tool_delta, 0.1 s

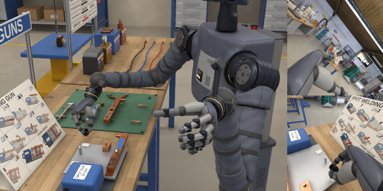R -244 770 1373, 21 88 -43, -89 -2 -46, 6, tips 16 31 124, 16 59 126, 6 45 63, -10 43 56, -22 41 50. L 53 371 691, -92 -4 -40, -40 11 91, 96, tips 15 12 123, 21 -106 124, 4 -106 125, -13 -107 122, -28 -104 102. Base. Camera 872, 0 41 91, 100 1 0

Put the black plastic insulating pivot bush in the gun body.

R511514507499519501494t501510497i501490497m500500500r499500500l501499501 L500500500 B500500500
